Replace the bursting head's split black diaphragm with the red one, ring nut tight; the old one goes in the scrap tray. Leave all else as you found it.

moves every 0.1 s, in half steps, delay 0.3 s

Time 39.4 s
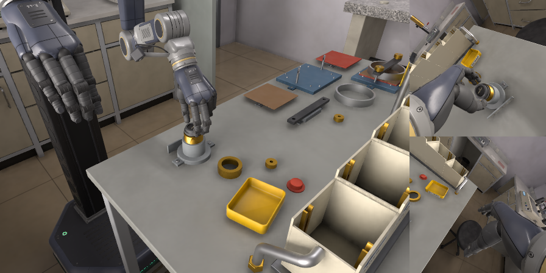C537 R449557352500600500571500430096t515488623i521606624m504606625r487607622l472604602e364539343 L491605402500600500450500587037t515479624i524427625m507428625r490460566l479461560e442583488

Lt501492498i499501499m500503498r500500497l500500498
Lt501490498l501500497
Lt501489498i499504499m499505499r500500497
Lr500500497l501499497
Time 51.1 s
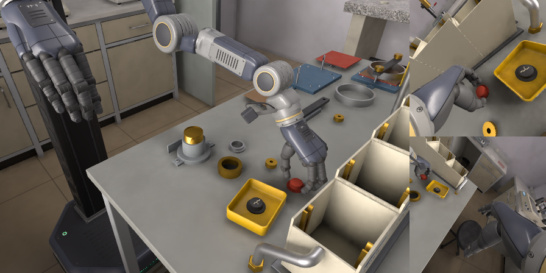C537 R448557352500600500571500430096t515488623i521606624m504606625r487607622l472604602e364539343 L551623372500600500435500576034t515477624i524429625m506428625r490460566l478461560e479561446

Lt500496500i500505500m500504500
Lt500501500i500505500m500499500
Lt500498500i500501500m500501500
Lt501493498i500502499m500503499r500500498l501500499
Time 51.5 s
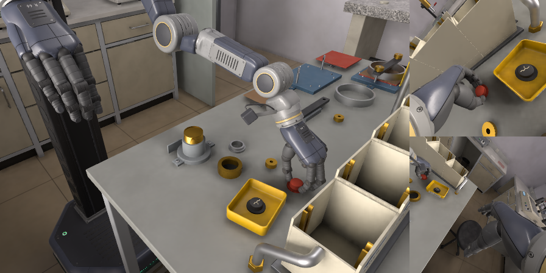C537 R448557352500600500571500430096t515488623i521606624m504606625r487607622l472604602e364539343 L551623372500600500435500576026t515474625i524434626m506431625r490460566l478461560e479561446

L499496503m500503499r500500497l501500497
L499484503i500503499
L495470504t500496500r500500497
L473458514500504500500t500497500i499505499r500500497l500500498
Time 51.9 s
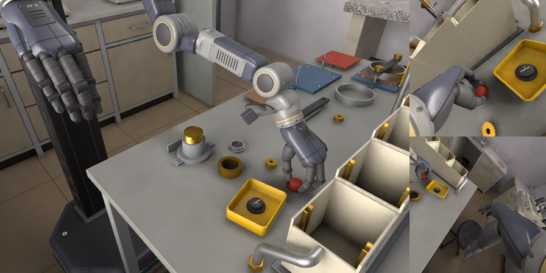C537 R448557352500600500571500430096t515488623i521606624m504606625r487607622l472604602e364539343 L551623372500600500435500576025t515473625i524435626m506432625r490460566l479461559e479561446

L448450528500506500500t500496499i499506499m500501500
L425454540500506500500t501494499m500502500r500499498l500499498
L410458546500508500500r500499498l500499498
L405462548501508502500t502492498i499506498m500502499r500499498l500499498
